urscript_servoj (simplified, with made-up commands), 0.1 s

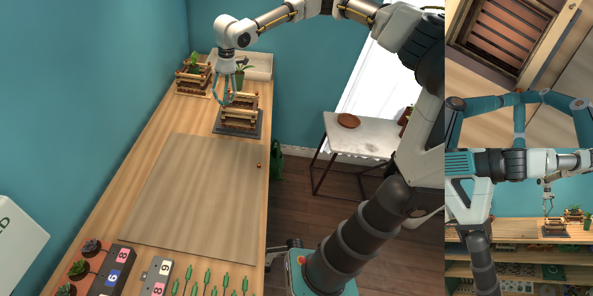R joints 99 69 -112 106 89 -76 -49, 523 -431 144, 0 0 -100, 7 100 0, 0, tips 0 -4 200, 5 4 200, -5 4 200. Torso joints 481. Base. Camera 461 407 721, 5 -70 -71, -99 -10 3
servoj([1.7257, 1.2081, -1.9521, 1.8537, 1.5490, -1.3278, -0.8593])
rq_move(255)
set_thumb([0.000, -0.004, 0.200])
set_index([0.005, 0.004, 0.200])
set_middle([-0.005, 0.004, 0.200])
set_torso([0.481])
set_base([0.000, 0.000, 0.0000])

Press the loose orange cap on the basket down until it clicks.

servoj([1.7255, 1.2107, -1.9527, 1.8572, 1.5470, -1.3275, -0.8576])
set_thumb([0.000, -0.001, 0.198])
set_index([0.000, 0.000, 0.197])
set_middle([0.000, 0.000, 0.197])
